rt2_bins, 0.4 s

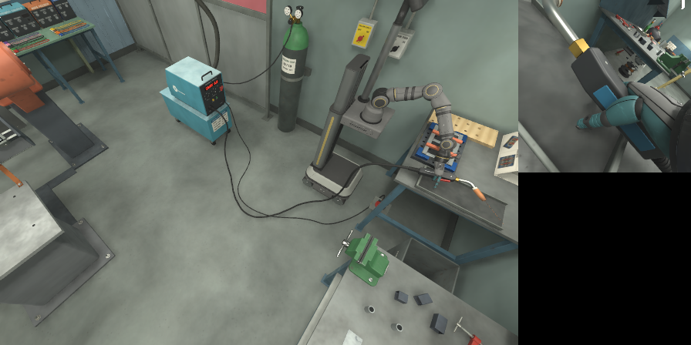R 566 -221 208, 15 7 -99, 19 -98 -4, 51, tips 31 10 107, 19 112 91, 4 36 80. Base. Camera 187 -1414 1325, -36 43 -83, 79 62 -2

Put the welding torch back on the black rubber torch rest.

0 128 128 128 130 127 128 142 128 128 128 128 128 128 128 128 128 128 128 128
